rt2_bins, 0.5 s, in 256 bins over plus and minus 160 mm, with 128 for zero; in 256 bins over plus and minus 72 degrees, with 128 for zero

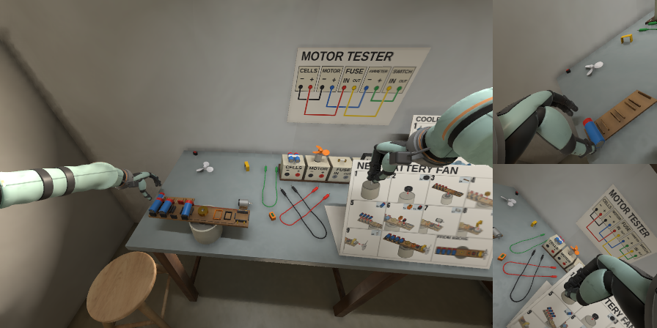R 451 -254 1117, 0 0 -100, 100 1 0, 0, tips 12 34 104, 19 40 105, 3 40 105. L 574 406 882, 0 -24 -97, -100 -1 0, 57, tips 13 -5 105, 18 -74 106, 4 -75 105. Base. Camera 139 8 1397, 77 7 -64, 8 -100 -1

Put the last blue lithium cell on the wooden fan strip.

0 128 128 128 128 128 128 253 128 128 128 128 128 128 128 128 128 128 121 104 128 128 128 60 128 128 128 128 128 128 128 128 128 128 128 128
